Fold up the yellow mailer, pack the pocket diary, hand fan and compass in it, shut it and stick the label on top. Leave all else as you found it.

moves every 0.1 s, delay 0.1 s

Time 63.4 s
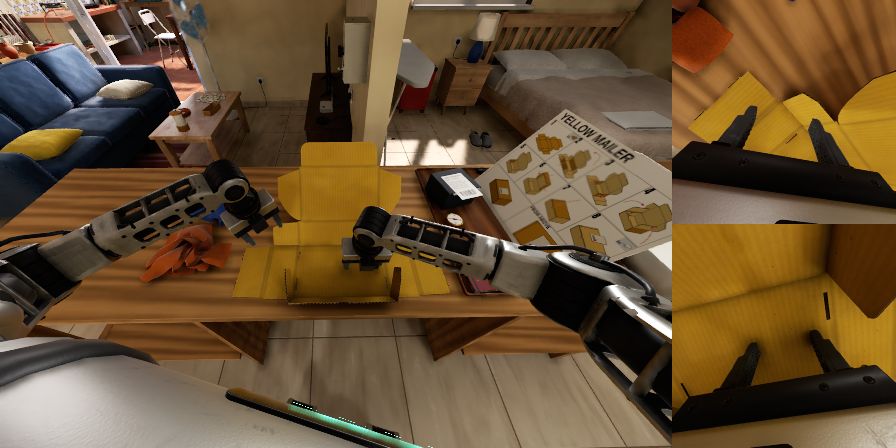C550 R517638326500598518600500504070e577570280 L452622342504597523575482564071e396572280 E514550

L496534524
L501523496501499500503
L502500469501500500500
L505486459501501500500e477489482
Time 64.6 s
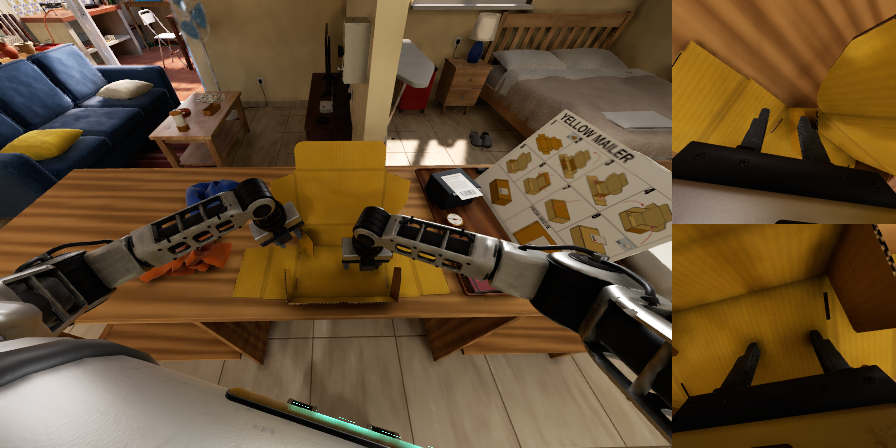C550 R517638326500598517600500504070e577570279 L469628340513595527587476543039e403578282 E514550

L521515505506514499500
L517513503505509499500
L509507501
L502489496500501500500
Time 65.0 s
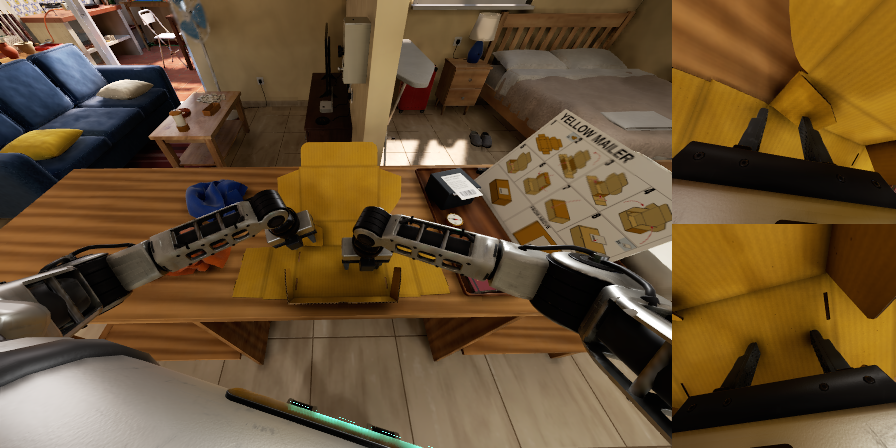C550 R517638326499598518600500504070e577570280 L477633341518593531593473525043e408581283 E514550

L500466486
L499457481
L500465483
L486476483497502501500e483484499
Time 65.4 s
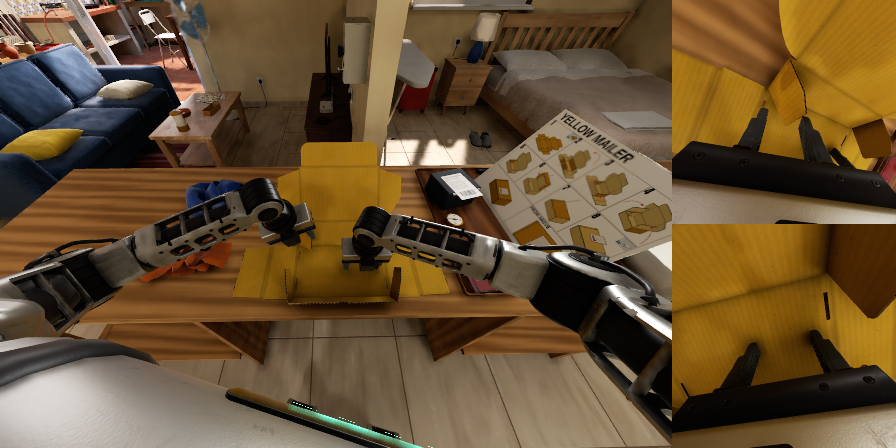C550 R517638326500598518600500504070e577570280 L477619335519593531593473525043e405579283 E514550

L462486479493506503500e464471490
L443493477491509505500
L437497478489510506500
L439506486489510506497
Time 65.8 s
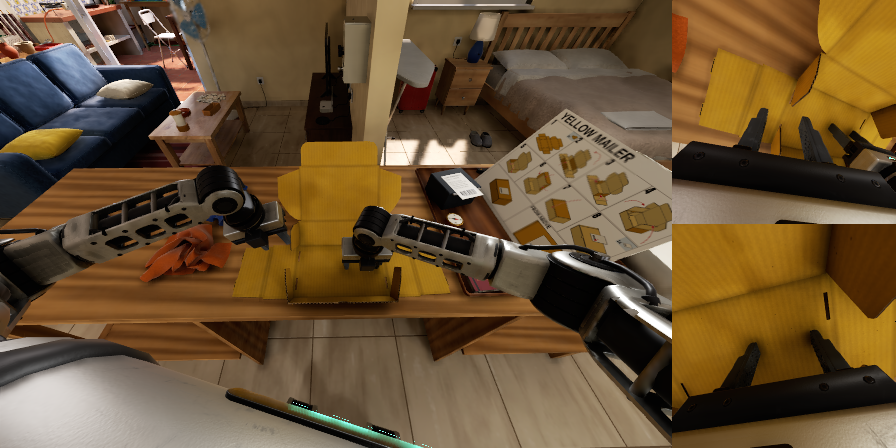C550 R517638326500598518600500504070e577570280 L464613326517596523596479519043e392567279 E514550

L443522497489510506500
L455539503490509505500
L473554503492507504500
L488548501495505503500
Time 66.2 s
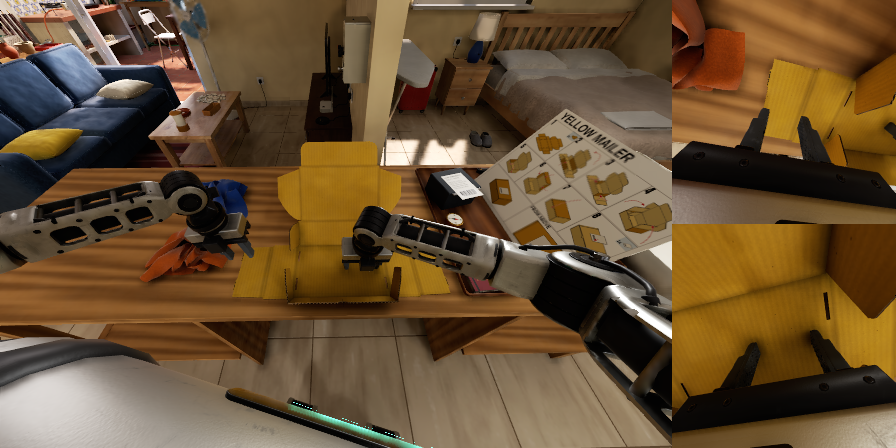C550 R517638326500598518600500504070e577570280 L439624323511599504599489507040e382555272 E514550

L496526500
L499507501499501501500
hold
hold
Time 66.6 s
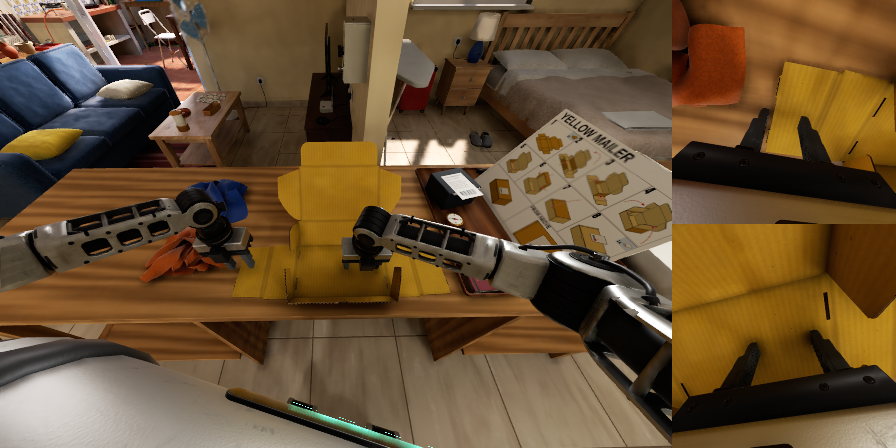C550 R517638326500598518600500504070e577570280 L437634323509600500600491503040e385561272 E514550

L501509501
L502517501
L505514501
L508505501
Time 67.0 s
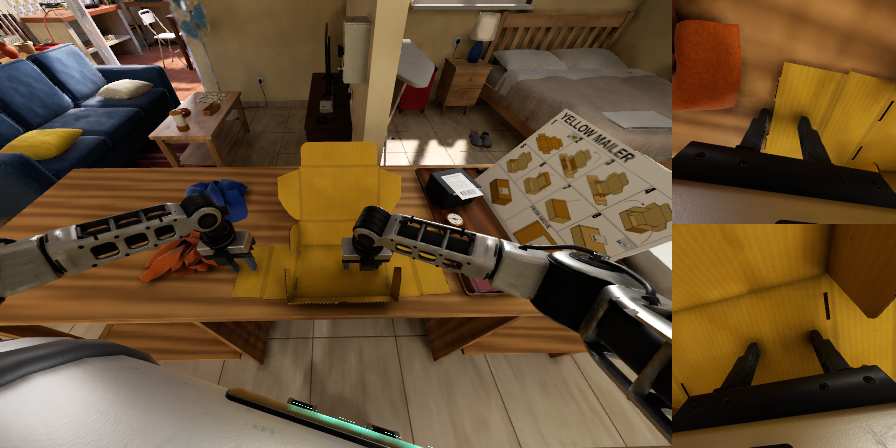C550 R517638326500598518600500504070e577570280 L438638323509600500600491503040e386563272 E514550

L512502501
L512502501
L511501501
L510500501
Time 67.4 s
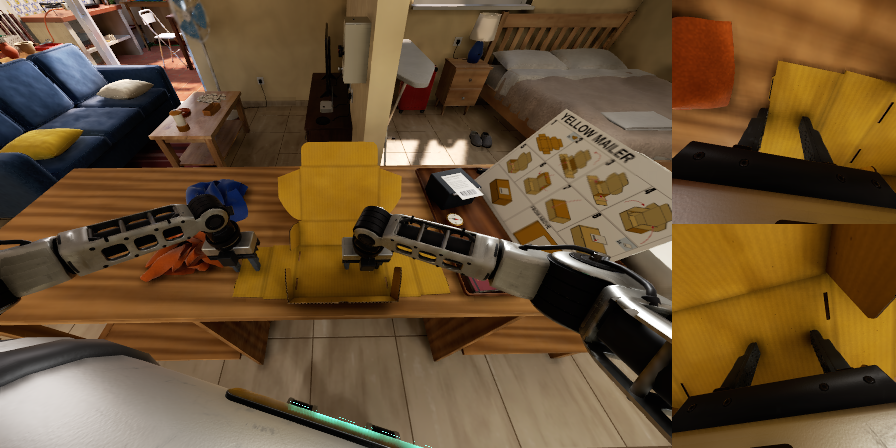C550 R517638326500598518600500504070e577570280 L440638323506600500600494504044e388565273 E514550

L510497501
L511492501
L513487501500500497506
L514484501
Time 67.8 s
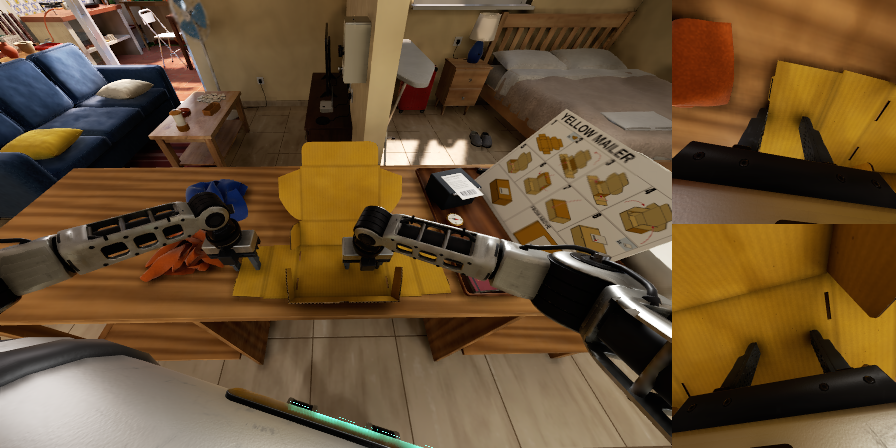C550 R517638326500598518600500504070e578570280 L440636323506600500600494504044e388565274 E514550

L517481501
L521480501
L524483501
L524488501500501495508
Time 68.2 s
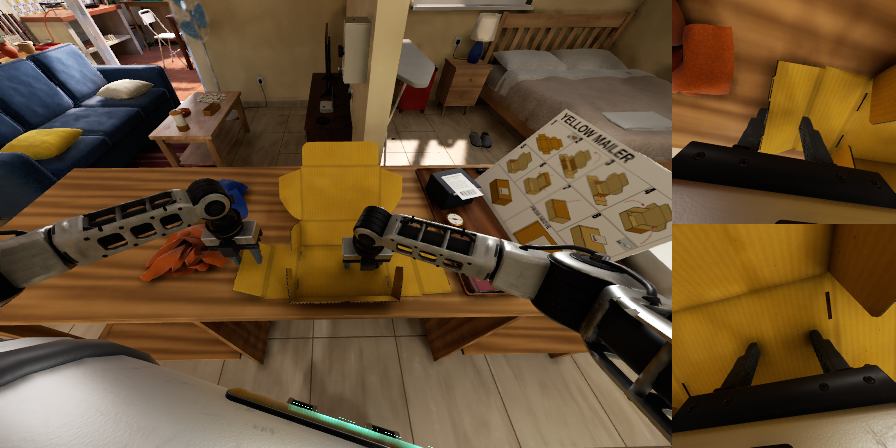C550 R517638326500598518600500504070e578570280 L444628323504600500600496504044e388564276 E514550

L521495501
L516501501
hold
hold
